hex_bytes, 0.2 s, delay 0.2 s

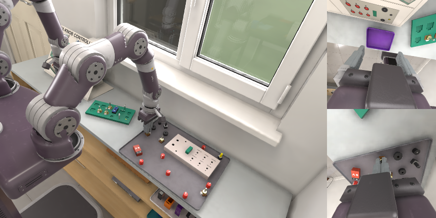R 20 728 732, 0 100 0, 65 0 76, 5. L -406 646 923, 0 100 0, 79 0 -61, 94. Base. Camera 1507, 8 63 77, 99 -13 0

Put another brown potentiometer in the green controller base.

90F7D269C7F7808B2CFFF8076C88078057F77F1000800800800
